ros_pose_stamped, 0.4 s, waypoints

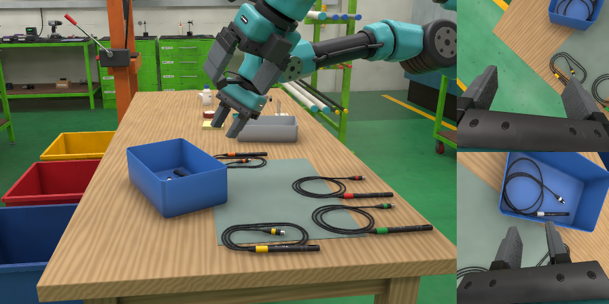R 916 -40 170, 50 7 -86, 76 -52 39, 36. L 884 222 331, 51 -18 -84, -74 -60 -31, 94. Camera 882 912 445, 3 -94 -33, -100 -2 -1
right_pose: {position: {x: 0.9159, y: -0.0403, z: 0.1696}, orientation: {x: 0.837, y: 0.482, z: 0.241, w: 0.097}}
right_gripper: {position: 0.0358}
left_pose: {position: {x: 0.8845, y: 0.2223, z: 0.3306}, orientation: {x: -0.850, y: 0.445, z: -0.279, w: 0.038}}
left_gripper: {position: 0.0940}

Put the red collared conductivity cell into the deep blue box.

right_pose: {position: {x: 0.8541, y: -0.0378, z: 0.1730}, orientation: {x: 0.957, y: 0.274, z: 0.098, w: 0.014}}
left_pose: {position: {x: 0.8846, y: 0.2223, z: 0.3305}, orientation: {x: -0.850, y: 0.444, z: -0.279, w: 0.038}}
